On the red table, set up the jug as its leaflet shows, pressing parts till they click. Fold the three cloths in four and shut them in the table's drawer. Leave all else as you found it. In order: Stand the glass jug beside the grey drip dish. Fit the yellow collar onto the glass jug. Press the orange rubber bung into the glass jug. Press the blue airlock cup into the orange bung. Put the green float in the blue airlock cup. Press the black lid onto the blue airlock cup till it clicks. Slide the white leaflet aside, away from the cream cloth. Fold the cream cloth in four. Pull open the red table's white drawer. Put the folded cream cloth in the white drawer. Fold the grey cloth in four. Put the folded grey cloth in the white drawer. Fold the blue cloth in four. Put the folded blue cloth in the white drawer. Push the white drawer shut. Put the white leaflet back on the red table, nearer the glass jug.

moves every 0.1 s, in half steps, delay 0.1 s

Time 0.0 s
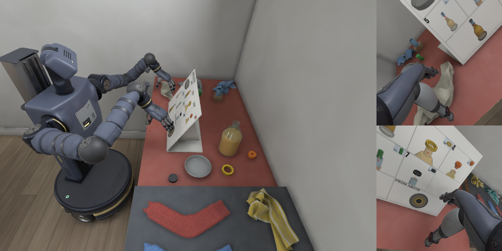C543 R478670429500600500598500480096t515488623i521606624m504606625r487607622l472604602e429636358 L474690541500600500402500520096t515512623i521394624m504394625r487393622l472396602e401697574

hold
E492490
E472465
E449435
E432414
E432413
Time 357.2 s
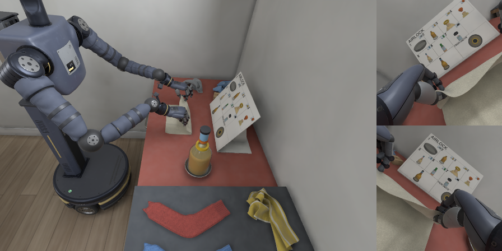C543 R507682453538592512591461514000t514539625i521551626m504550626r488547622l472549609e414653383 L510682503539592492408540507000t518466626i520453620m505465592r488419622l473417609e404656556

R471514499500500492500 L479514502500500492500
R475514501502500492500 L479514500500500492500
R477516499502500492500 L477516499498500493500
R477516499500500492500 L477516499498500493500i500503498e474512504
R479516500500502494500 L479516500500500494500
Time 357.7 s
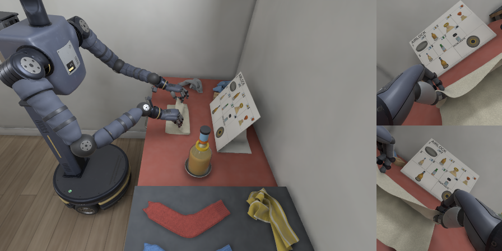C543 R500686453545589513588454514000t514539625i521551626m504550626r488547622l472549609e406658381 L504686503546588491412546506000t518466626i520454620m505465592r488419622l473417609e396661556

R481516500502500494500 L480516498500500494500
R481516500502500492500 L482518499500500494500i500504498
R482518499502500492500 L484518499500500494500
R484516499502500494500 L485516500500498494500
R486516498500500494500 L485516500500498494500
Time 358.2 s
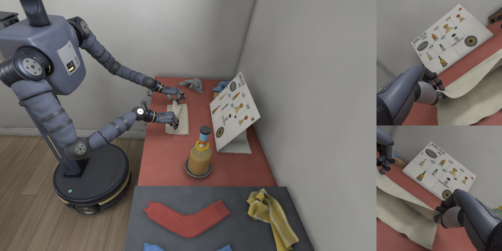C543 R496690453550585515585448513000t514539625i521551626m504550626r488547622l472549609e399663380 L499690503551585491415552506000t518466626i521454620m505465592r488419622l473417609e389665556

R486516498500500494500 L485516500500500494500
R487514500501502496500 L487514500500500494500
R489512501501502496500 L489512501499500496500
R490512499501500496500 L490512499499500496500
R492510500501500496500e490504497 L492510500499500496500
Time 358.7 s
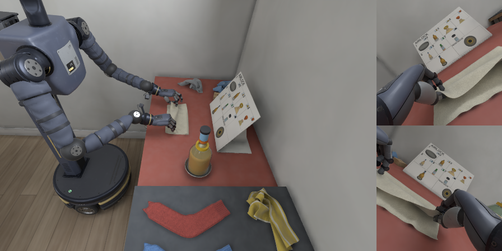C543 R492694452554583515582444512000t514539625i521551626m504550626r488547622l472549609e394666381 L496694503555583491417556505000t518466626i521454620m505465592r488419622l473417609e382668554

R494506498 L494506498
hold
R500500500
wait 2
R492500500 L498500499
R485500500499500498500 L498500501
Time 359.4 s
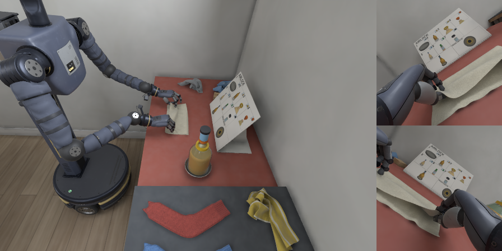C543 R491695452555582515582443511000t514539625i521551626m504550626r488547622l472549609e392667381 L495695502557582490418557505000t518466626i521454620m505465592r488419622l473417609e380669553

L498500501
hold
R500500500
hold
hold
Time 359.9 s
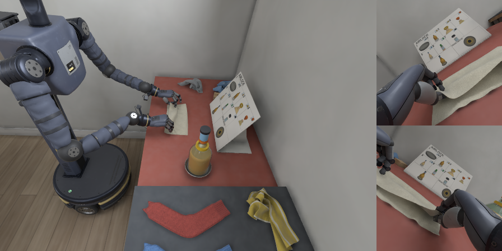C543 R490695452556582514581442512000t514539625i521551626m504550626r488547622l472549609e391667380 L495695503557582490418557505000t518466626i521454620m505465592r488419622l473417609e380669553

hold
Rt502516495i499491497m500497498r499502500l500502500 Lt497509498i500475506m498460536r500513500l499511500
R500498500t501504497i500501499m500505499r499508500l499508501 L500498500t496512498i500469506m498455536r500511500l499509500
Rt501490499i500513500m500517500r499518500l499520501 L500496500i500474505m498462524l500507500
R500496500t501485499i500517500m500514499r499522501l501519500 Lt499504500i500495500m500491502l501503500
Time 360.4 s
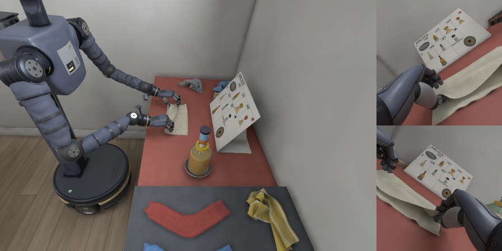C543 R490695452556582514581442512000t514540625i521553626m504553625r487552622l471554610e391667380 L495695503557582490418557505031t515474624i521429626m504428627r488430622l472426610e380669553

Rt501484500i500516499m500513499r501514500l501513499 L500498500498500499500i500505499m500505498
R500496500t500492500i500507499m500506500l501505499 L500498500t501499501m500507498
L498498499i500503500m500504499
R500498500 L498496499t501499500
R500498500
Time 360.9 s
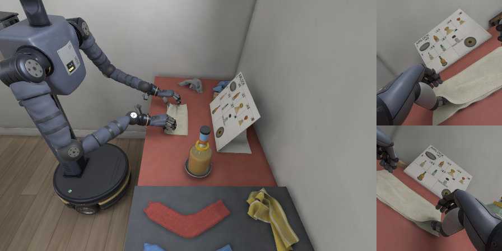C543 R490694452556582514581442512030t515524624i521569625m504569625r488569622l472571609e391667380 L495694503557582490418558505030t515476625i521431625m504431626r488430622l473428610e380669553

hold
R500498500 L501498498
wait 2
L500500500
R498500499 L499500502
R495500494501500502500 L494500506
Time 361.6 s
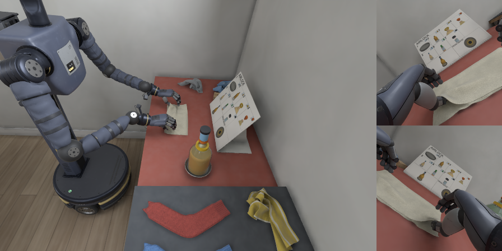C543 R490694452556582514581442512030t515524624i521569625m504569625r488569622l472571609e391667380 L495694502557582490418558505029t515475624i521431625m504431626r488430622l473428610e380669553

R491500489 L488500511502500501500
R487498488 L485500514
R483500486 L482498518
R482500484 L480498519
R482498482 L479498521
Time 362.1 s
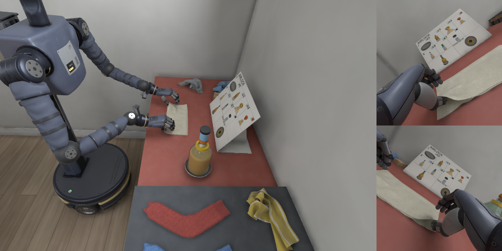C543 R487694450555582515582443511030t515524624i521569625m504569625r488569622l472571609e389667377 L492694505557582490418557505029t515475624i521431625m504431626r488430622l473428610e377668556

R484496478 L478496523e482488526
R484494476 L476496522
R486490477 L476494524
R487488475 L475492526
R487486473 L477488526
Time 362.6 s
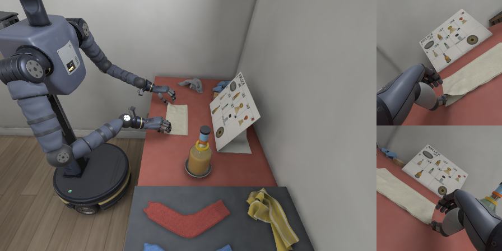C543 R483692444555582515581443511030t515524624i521569625m504569625r488569622l472571609e385665371 L485693511557582490418557505029t515475624i521431625m504431626r488430622l473428610e371666562

R490484472e495484469 L479486527
R495482475e501482471 L480482525
R496480478 L482480524
R498478480 L486478525
R501476484 L487476523
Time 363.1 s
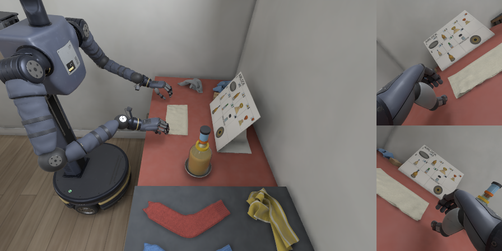C543 R480687437555582515581443511030t515524624i521569625m504569625r488569622l472571609e383661364 L480688518557582490418557505029t515475624i521431625m504431626r488430622l473428610e365661570

R504474487 L490474520
R505474489 L493474517
R507474490 L493474515
R507474492 L495474515
R506476494 L496476513
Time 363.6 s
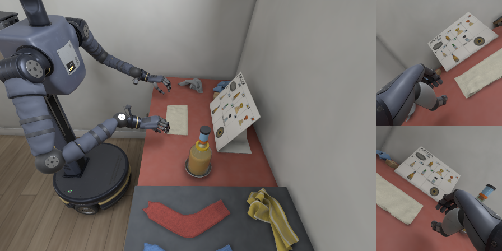C543 R481681433555582515582443511030t515524624i521569625m504569625r488569622l472571609e384658360 L477681524557582490418557505029t515475624i521431625m504431626r488430622l473428610e364656577

R506480494 L497476510
R506482495 L499478510
R505484497 L500482508
R502490499 L499490504
L499496502
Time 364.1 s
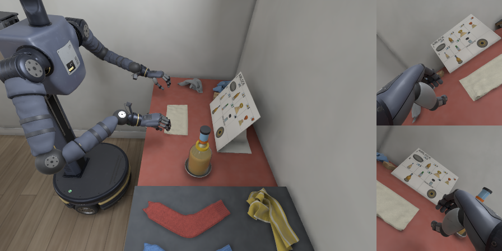C543 R483675432555582515582443511030t515524624i521569625m504569625r488569622l472571609e387656358 L476676527557582490418557505029t515475624i521431625m504431626r488430622l473428610e364652581

hold
hold
Le505494506
Le510484514
Le513478519
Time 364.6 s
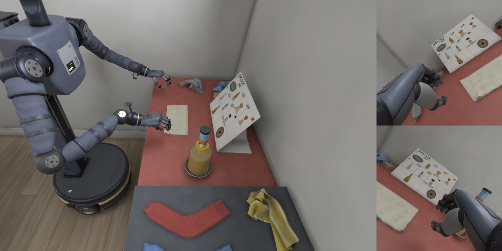C543 R483675432555582515582443511030t515524624i521569625m504569625r488569622l472571609e387655358 L476675527557582490418557505029t515475624i521431625m504431626r488430622l473428610e364651582

Rt500496500i500505500m500505500r500505500l500505500 L498500499e512480516
R503498505498494501500t500490500i500510500m500510500r500510500l500510500 L490500497
R505498510495490503500l500509500 L483500493499500498500
R506498514495488503500 L478500491499500496500
R505498516495488503500 L474502488
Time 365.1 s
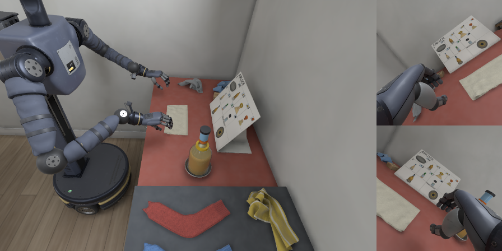C543 R484675433553583515582445517048t515516624i521578625m504578625r488579622l472581609e389654357 L474675526558581490419558505029t515475624i521431625m504431626r488430622l473428610e365648584

R507496519494486505500 L472502487501500496500
R509496519494484505500 L472502489500500494500
R509498519494482505500 L468504488
R508496521493482504500e533472494 L467504486499500496500
R508496523492482506500e537468495 L465504483500500494500
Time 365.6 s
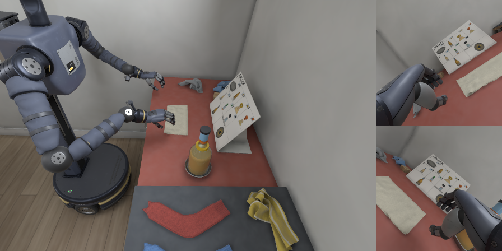C543 R486674439548586518580449531050t515514624i521579625m504579625r488579622l472581609e395650356 L466676523561579490421561505029t515475624i521431625m504431626r488430622l473428610e357650582

R509498524492480506500 L464506483500502494500
R509498524492480506500 L463508484502502494500
R509498526492478506500 L463508484500500494500
R510498528492478506500 L462510482500500494500
R510498528492478506500 L460514481500500494500
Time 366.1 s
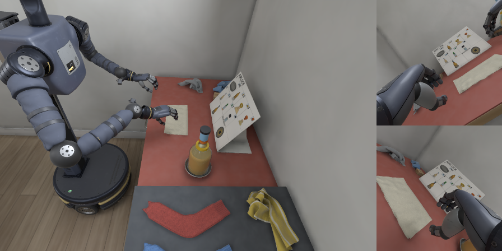C543 R488674446540590519575456550050t515514624i521579625m504579625r488579622l472581609e405641356 L456677518565575490425566505029t515475624i521431625m504431626r488430622l473428610e345654577

R510500528491478508500 L458518479500500494500
R510500528491476508500 L460520479500500494500
R510502528492476506500 L460522479500500492500
R510504528492476506500 L460524479500500492500e434510436
R510504530491476508500 L462528480500500494500e442504443
